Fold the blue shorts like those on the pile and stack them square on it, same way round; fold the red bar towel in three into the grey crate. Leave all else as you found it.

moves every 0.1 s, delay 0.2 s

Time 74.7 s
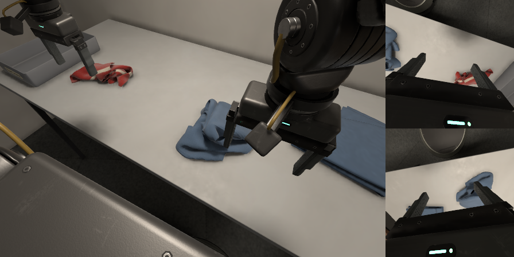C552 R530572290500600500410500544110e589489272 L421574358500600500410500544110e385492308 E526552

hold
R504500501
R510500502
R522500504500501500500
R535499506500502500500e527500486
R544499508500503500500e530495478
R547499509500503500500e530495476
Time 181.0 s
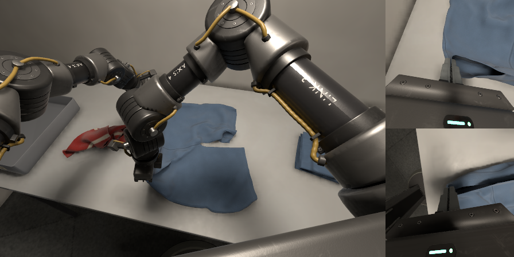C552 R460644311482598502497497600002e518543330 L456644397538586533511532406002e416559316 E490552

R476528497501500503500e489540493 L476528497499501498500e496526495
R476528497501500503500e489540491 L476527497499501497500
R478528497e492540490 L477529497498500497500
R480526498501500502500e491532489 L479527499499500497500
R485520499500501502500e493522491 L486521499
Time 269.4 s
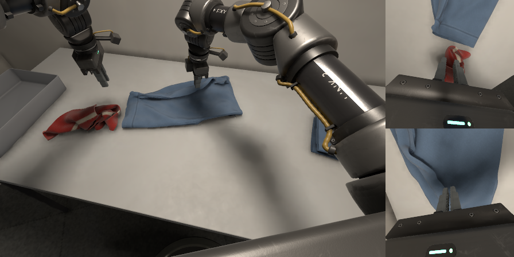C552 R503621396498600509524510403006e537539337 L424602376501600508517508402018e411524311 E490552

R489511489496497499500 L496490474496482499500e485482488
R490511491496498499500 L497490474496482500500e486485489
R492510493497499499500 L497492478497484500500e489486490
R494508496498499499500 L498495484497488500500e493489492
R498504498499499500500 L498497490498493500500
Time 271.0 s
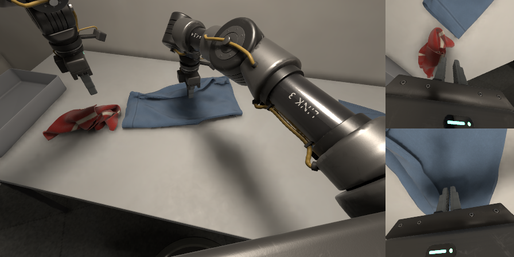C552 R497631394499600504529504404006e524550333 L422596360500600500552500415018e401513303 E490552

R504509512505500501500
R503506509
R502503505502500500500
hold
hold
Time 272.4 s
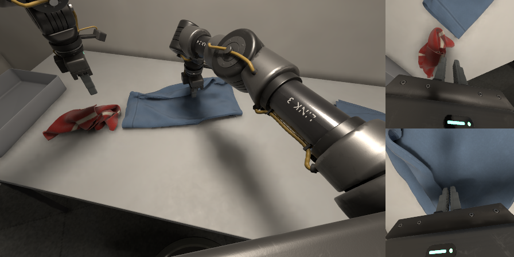C552 R500636400499599511529511405006e526554334 L422596360500600500552500415018e401513303 E490552

R500503500
R500502500
R500503500
R500503500
R500503500
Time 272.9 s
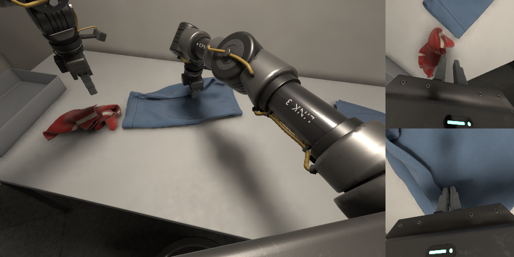C552 R500637400499599511529511405006e525556334 L422596360500600500552500415018e401513303 E490552

R500503500
R500504500
R500504500500500501497
R500503500
R500503500
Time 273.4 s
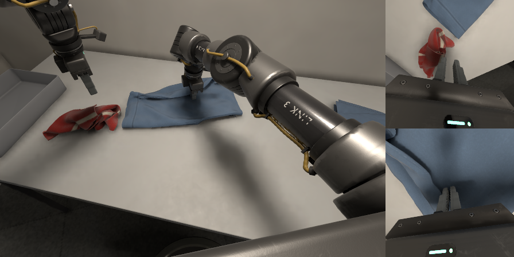C552 R500639400498599511529511405006e525557333 L422596360500600500552500415018e401513303 E490552

R500500500500500500508
hold
hold
hold
hold
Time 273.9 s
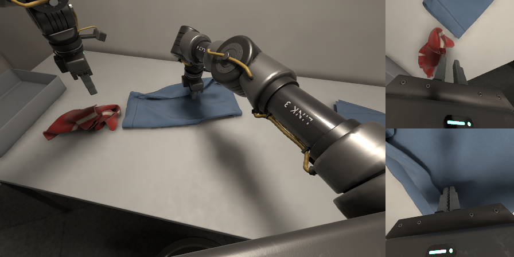C552 R500639400498599511529511405003e525557334 L422596360500600500552500415018e401513303 E490552

hold
R500499501501500500500
R501498503503500501500
R501498505505500502500
R500497509507500503500
R498496512508500504500
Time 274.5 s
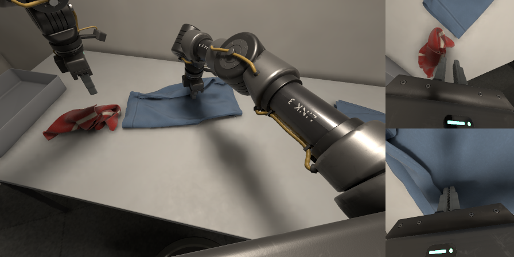C552 R500639401496599515528515405003e530555335 L422596360500600500552500415018e401513303 E490552

R497496516509500505500
R497497517510500505500
R497498518510500504500
R498498519509500504500
R498498519509500504500
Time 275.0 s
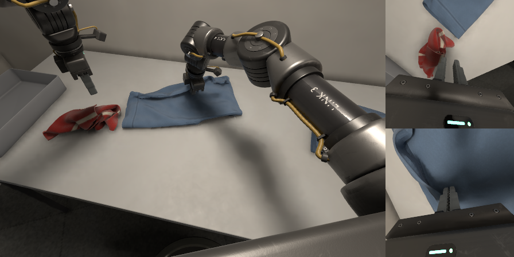C552 R499637408490595528527530408003e538553338 L422596360500600500552500415018e401513303 E490552

R498497519510500503500
R497496520510500503500
R497496521510500503500
R497496522510500504500
R497497524511500504500
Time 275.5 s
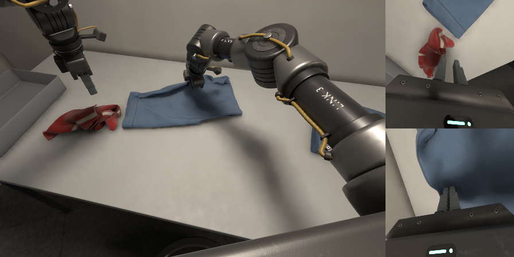C552 R497636419484588545524548416003e543555339 L422596360500600500552500415018e401513303 E490552

R497497526512500504500
R497497523511500503500
R497496518509500503500
R498494510
R501492503502500501500
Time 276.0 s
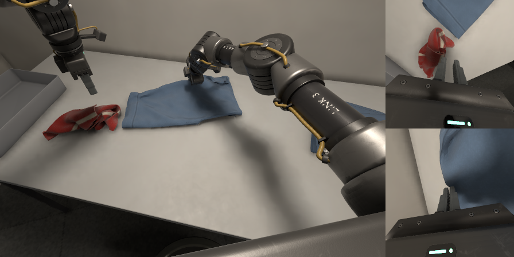C552 R496634430479577560521563425003e543560339 L422596360500600500552500415018e401513303 E490552

R503487499
R504481496500501500500
R506477493499502500500
R506476491498502500500
R506481492498502499500
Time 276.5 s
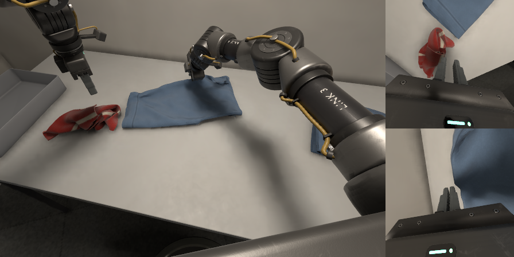C552 R497627430479576561519565426003e548554340 L422596360500600500552500415018e401513303 E490552

R503487493
R502494496
hold
R500500499499500500500
hold
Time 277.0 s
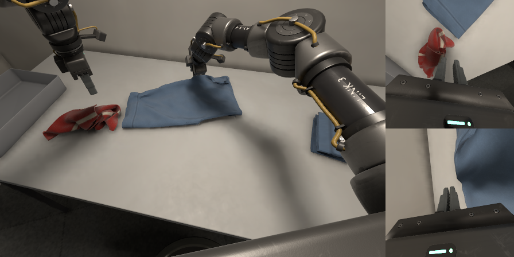C552 R499621427481577560519563425003e552548341 L422596360500600500552500415018e401513303 E490552

hold
R504500498499501499500
R509501495497501499500
R516501492494501498500
R522501489491502497500
